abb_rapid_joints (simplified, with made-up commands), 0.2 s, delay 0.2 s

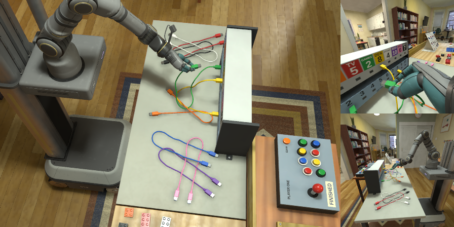R joints 8 29 25 122 60 -47 23, 552 48 189, 72 27 -64, 35 -94 0, 3, tips 14 28 104, 13 51 105, 6 38 53. Torso joints 582. Base. Camera 567 -822 1262, -6 51 -86, 99 12 0
MoveAbsJ [7.5,29.3,25.2,121.9,59.9,-46.9,23.5], v10, fine, tool0;
g_MoveTo 3.4;
Set_thumb [13.7,28.4,104.3];
Set_index [12.9,51.1,105.4];
Set_middle [5.5,37.9,52.8];
Set_torso [582.4];
Set_base [0.0,0.0,0.0];

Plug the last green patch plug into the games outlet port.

MoveAbsJ [0.1,44.4,25.9,97.1,83.2,-62.6,10.8], v500, fine, tool0;
g_MoveTo 0.0;
Set_thumb [14.8,38.8,101.2];
Set_index [14.6,40.2,101.7];
Set_middle [5.5,37.9,52.7];
Set_torso [583.2];
Set_base [0.1,0.0,0.0];
